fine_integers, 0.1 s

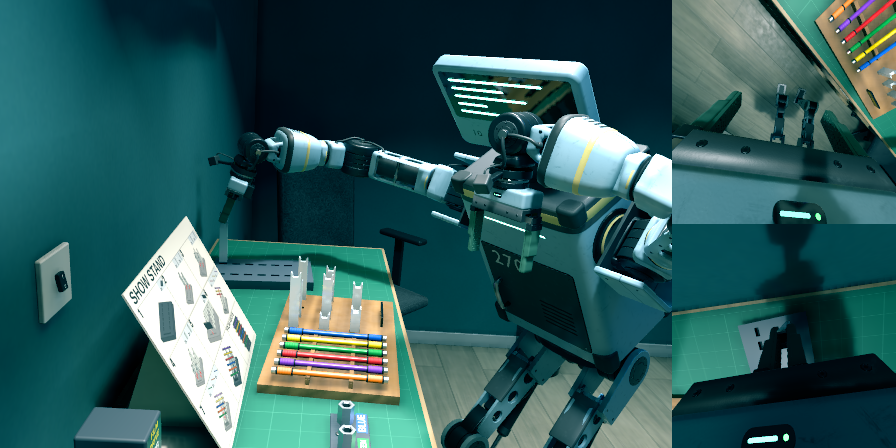R 579 -643 157, 32 -15 -94, -44 -90 0, 9. L 398 169 289, 0 0 -100, 0 -100 0, 110. Base. Camera 1175 856 601, -52 -81 -27, -85 52 6
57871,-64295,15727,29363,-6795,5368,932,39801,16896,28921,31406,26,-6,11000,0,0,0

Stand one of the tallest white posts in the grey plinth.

57871,-64297,15028,29382,-6747,5361,43,39806,16886,28945,31405,25,0,11000,11,3,1
